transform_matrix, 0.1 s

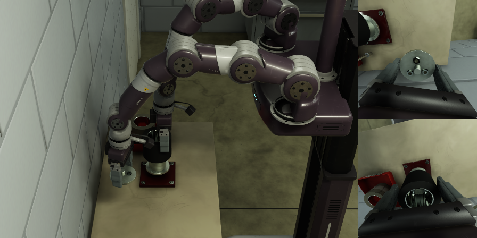R 434 11 171, 0 0 -100, -1 100 0, 93. L 561 185 174, 1 0 -100, 26 97 0, 83. Base. Camera 385 1450 1367, 0 -79 -61, -100 0 0
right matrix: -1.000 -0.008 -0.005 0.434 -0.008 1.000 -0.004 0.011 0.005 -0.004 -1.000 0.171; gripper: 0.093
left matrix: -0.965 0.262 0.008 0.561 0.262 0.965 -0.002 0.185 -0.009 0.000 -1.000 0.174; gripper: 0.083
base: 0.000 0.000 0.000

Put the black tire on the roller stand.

right matrix: -1.000 -0.007 0.002 0.434 -0.007 1.000 -0.001 0.011 -0.002 -0.002 -1.000 0.148; gripper: 0.054
left matrix: -0.965 0.262 0.009 0.561 0.261 0.965 -0.003 0.185 -0.009 -0.001 -1.000 0.174; gripper: 0.073
